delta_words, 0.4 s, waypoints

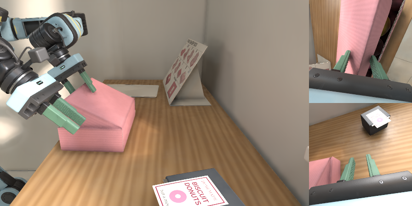R -169 211 438, 74 67 -2, -4 1 -100, 30. L -233 234 720, 51 86 -3, -86 51 3, 53. Base. Camera 368, 0 35 94, 100 0 0

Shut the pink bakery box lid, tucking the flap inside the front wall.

R right 14 near 16 tipaway 9 cw 4 tipright 1 L left 4 down 17 away 1 tipright 6 close 1 B500500500
